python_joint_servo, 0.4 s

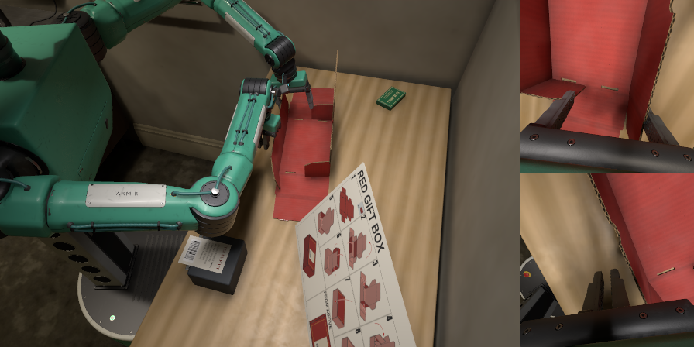R joints 74 -4 -90 77 74 -89 14, 532 162 55, 1 -1 -100, 92 -39 1, 11. L joints 90 54 -108 97 79 -61 -54, 637 323 60, 22 -4 -97, -96 19 -22, 92. Torso joints 611. Base. Camera 618 -582 905, -9 59 -80, 100 3 -8
right.servo_j([1.298, -0.075, -1.563, 1.343, 1.288, -1.545, 0.250])
right.gripper.move(0.011)
left.servo_j([1.562, 0.937, -1.885, 1.701, 1.379, -1.068, -0.941])
left.gripper.move(0.092)
torso.move(0.611)
base.move(0.000, 0.000, 0.000)

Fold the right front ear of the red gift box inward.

right.servo_j([1.334, -0.039, -1.524, 1.388, 1.319, -1.594, 0.275])
right.gripper.move(0.036)
left.servo_j([1.560, 0.932, -1.887, 1.694, 1.390, -1.075, -0.949])
